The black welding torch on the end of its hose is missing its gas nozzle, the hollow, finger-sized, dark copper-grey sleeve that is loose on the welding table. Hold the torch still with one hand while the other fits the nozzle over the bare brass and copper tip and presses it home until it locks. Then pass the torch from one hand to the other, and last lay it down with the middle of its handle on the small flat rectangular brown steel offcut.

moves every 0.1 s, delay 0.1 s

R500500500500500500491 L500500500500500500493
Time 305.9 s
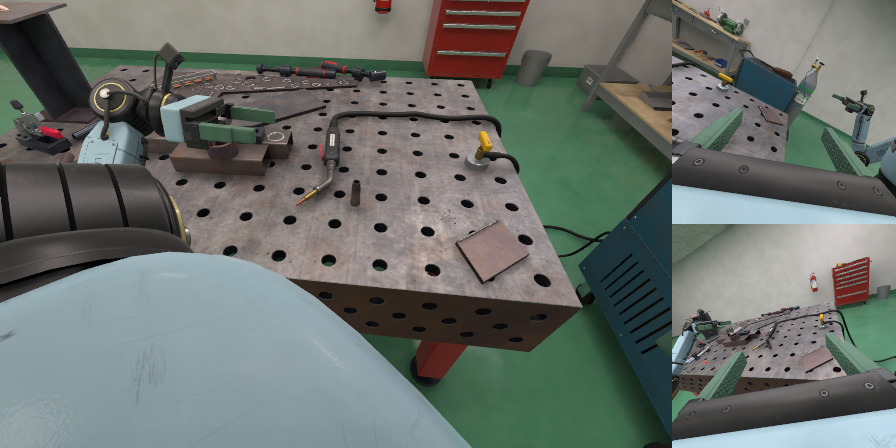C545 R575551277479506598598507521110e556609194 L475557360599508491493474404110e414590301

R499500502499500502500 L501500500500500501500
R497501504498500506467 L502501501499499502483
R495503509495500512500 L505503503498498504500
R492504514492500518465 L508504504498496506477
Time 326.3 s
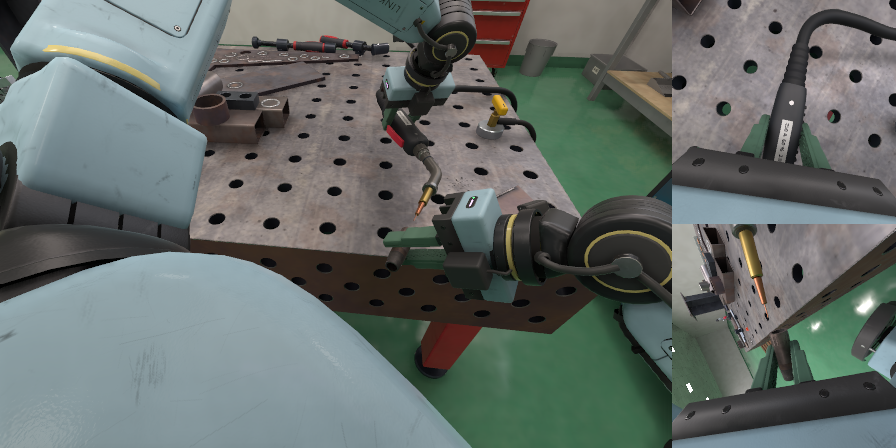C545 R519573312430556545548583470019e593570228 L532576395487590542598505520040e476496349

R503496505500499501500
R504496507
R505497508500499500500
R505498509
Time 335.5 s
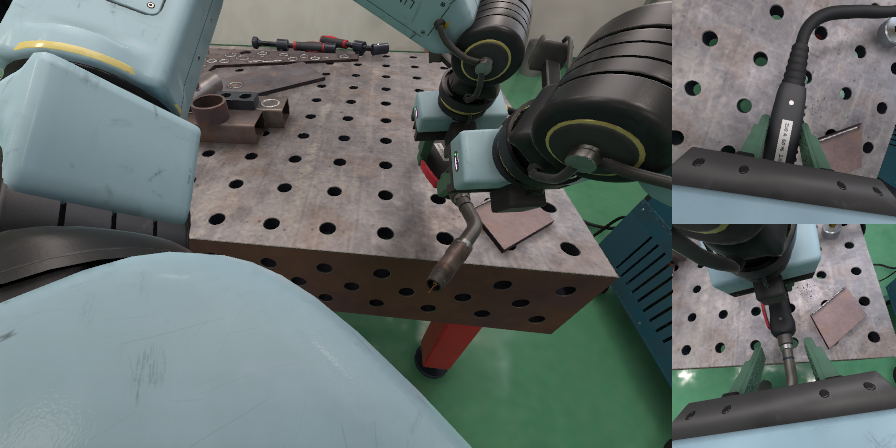C545 R543560326503579561600495501055e595528241 L544573359504593536600496500040e474491347

hold
R499499499
hold
R499500499
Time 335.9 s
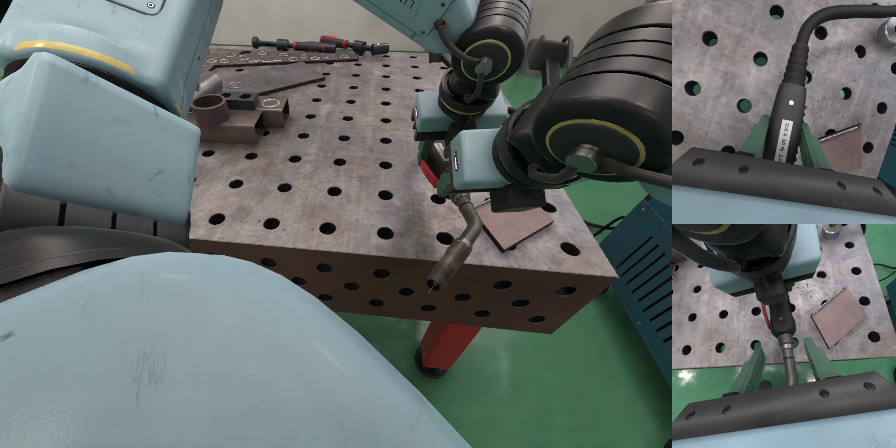C545 R543560326503579561600495501055e595528241 L544573359504593536600496500040e474491347

hold
hold
hold
hold
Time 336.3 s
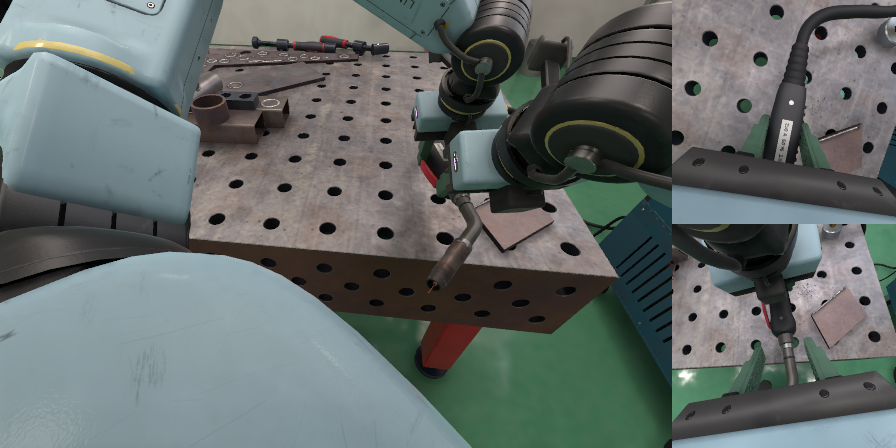C545 R542560326503579561600495501055e595528241 L544573359504593536600496500040e474491347

hold
hold
hold
hold
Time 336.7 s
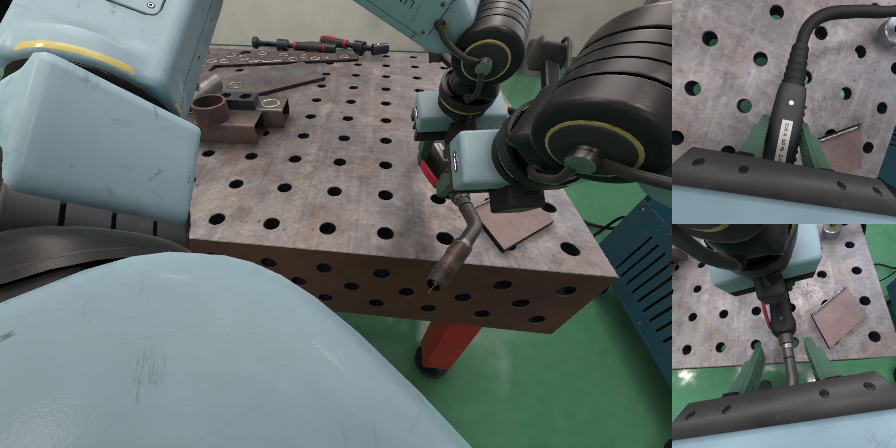C545 R542560326503579561600495501055e595528241 L544573359504593536600496500040e474491347

hold
hold
hold
hold
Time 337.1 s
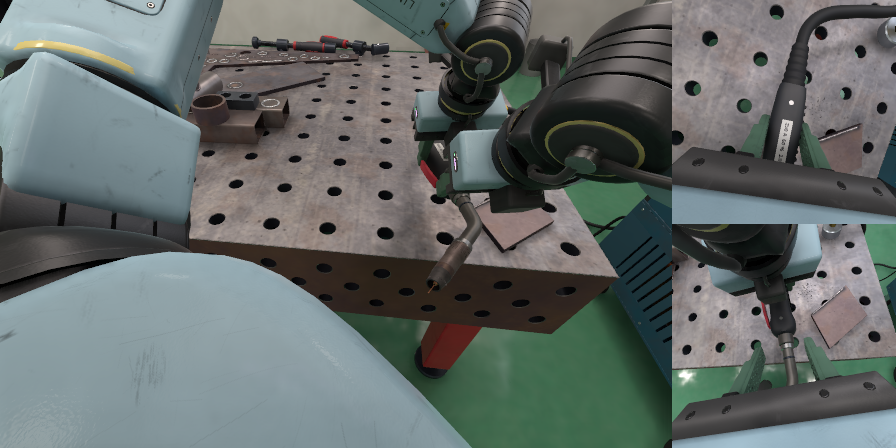C545 R542560326503579561600495501055e595528241 L544573359504593536600496500040e474491347

hold
hold
hold
hold
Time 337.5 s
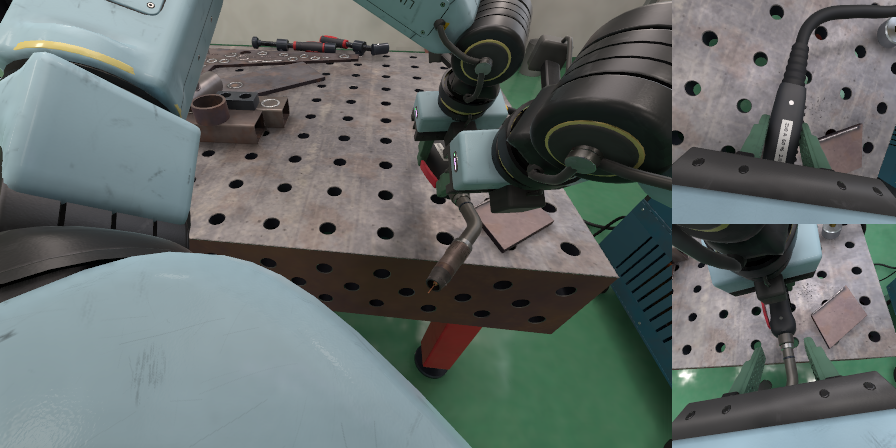C545 R542560326503579561600495501055e595528241 L544573359504593536600496500040e474491347

hold
hold
R500502501
R500505502501500500500
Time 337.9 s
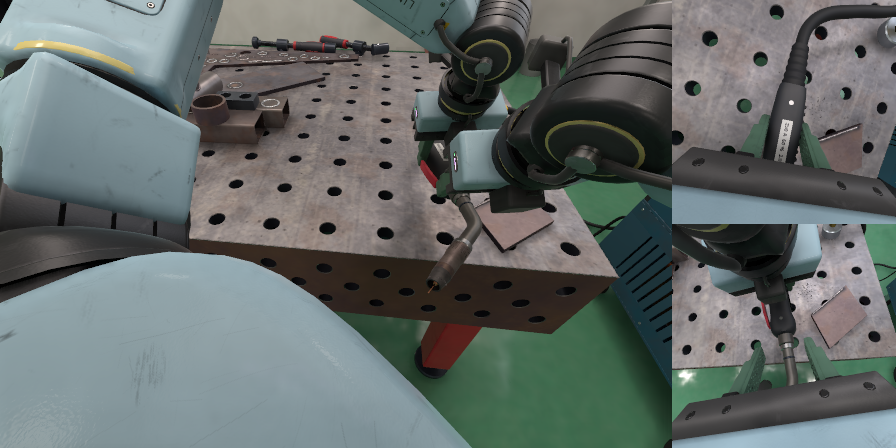C545 R542560326503579561600495501055e595528241 L544573359504593536600496500040e474491347

R500510505502500499500
R501514506
R501517507502500500500
R502516507502500500500
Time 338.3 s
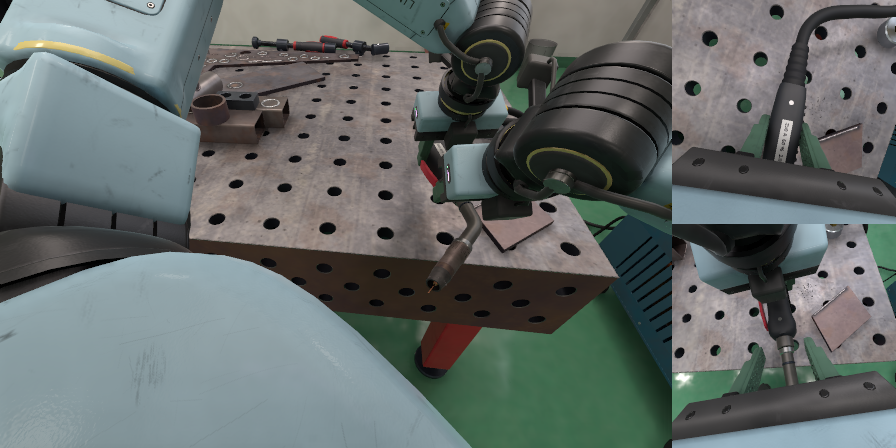C545 R543565328503578563600495501055e594531241 L544573359504593536600496500040e474491347

R502512506
R500507504501500500500
hold
hold
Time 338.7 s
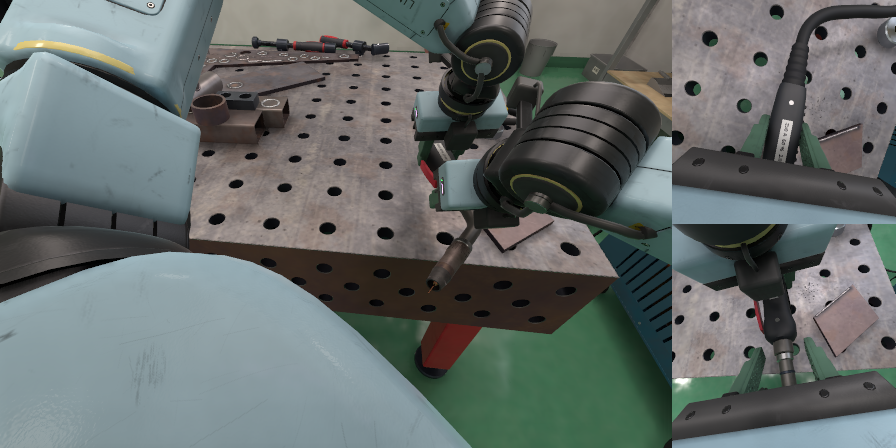C545 R543570330503577564600495501055e594534241 L544573359504593536600496500040e474491347

hold
R500500499500500500460
R500500499500500500460
R500500500500500500460
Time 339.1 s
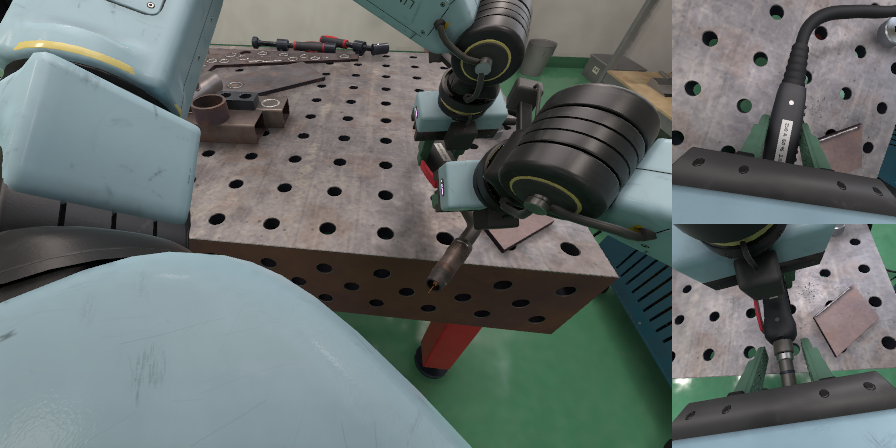C545 R543570330503577564600495501039e594534241 L544573359504593536600496500040e474491347

R500500500500500500468
hold
hold
hold
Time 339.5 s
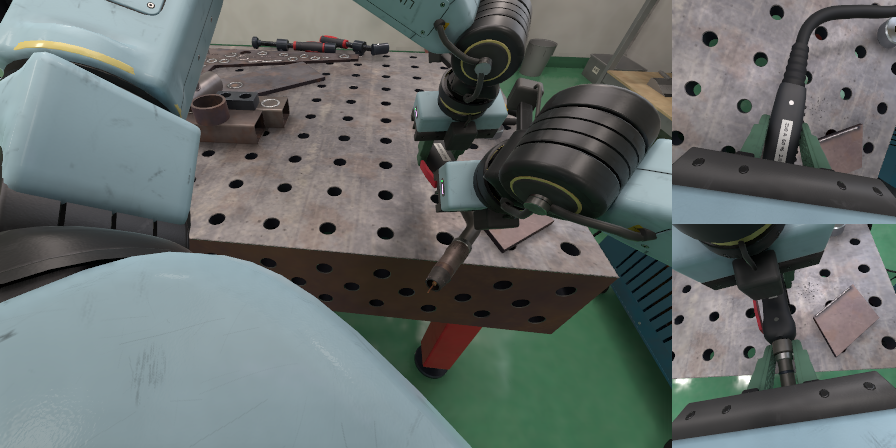C545 R543570330503577564600495501024e594534241 L544573359503593536600496500040e474491347

hold
hold
L499497499
hold
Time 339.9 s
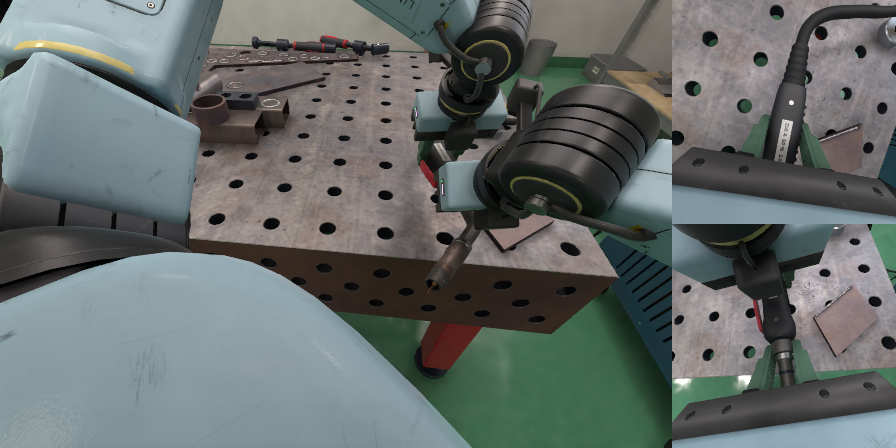C545 R543570330503577564600495501024e594535241 L544573359503593536600496500040e474491347

hold
L500498499500500500500
hold
hold
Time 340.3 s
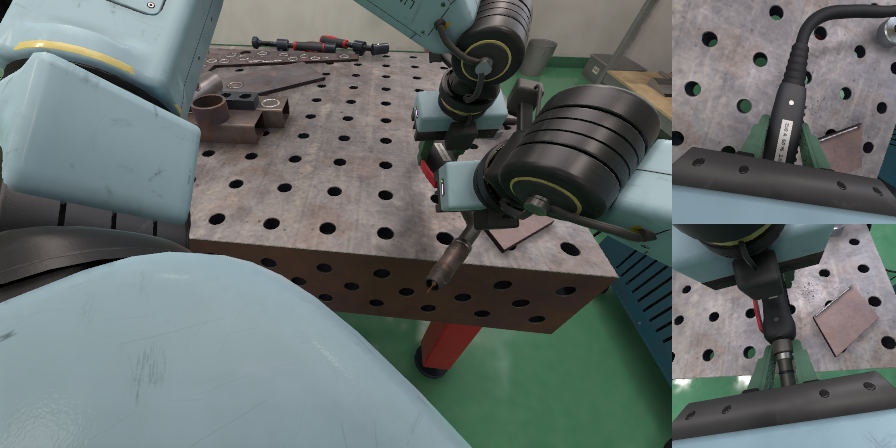C545 R543570330504577564600495501024e594535241 L544573359504593536600496500040e474491347

hold
hold
hold
L499500500500500500524
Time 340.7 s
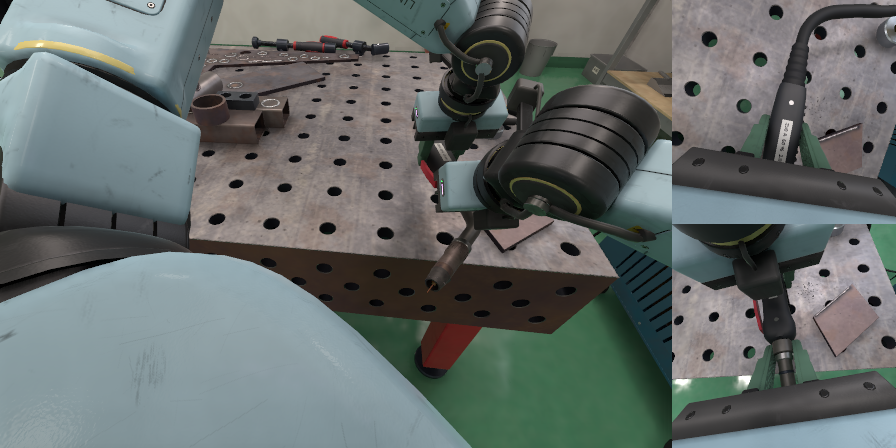C545 R543570330503577564600495501024e594535241 L544573359504593536600496500040e474491347

hold
hold
hold
R498495500503499500500
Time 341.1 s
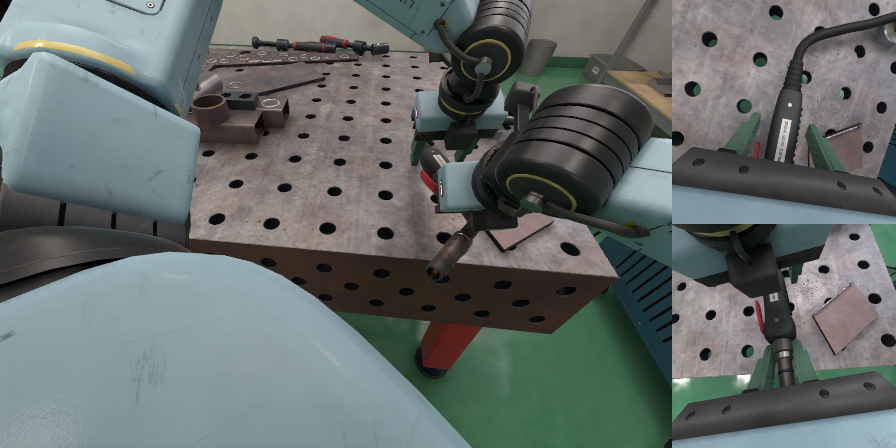C545 R544571330504578562600494500024e593534242 L544573359504593536600496499064e474491347

hold
L499499500500499500504
L499495501
L499490502499499500500
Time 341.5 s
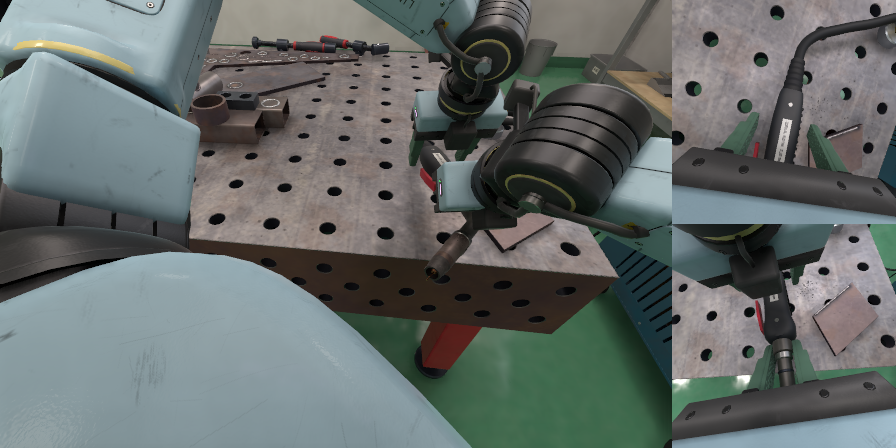C545 R543570330504578563600494500024e593534242 L543573359503593536600496500068e474491347

L499483504
L495476507
L486473512
L476474516
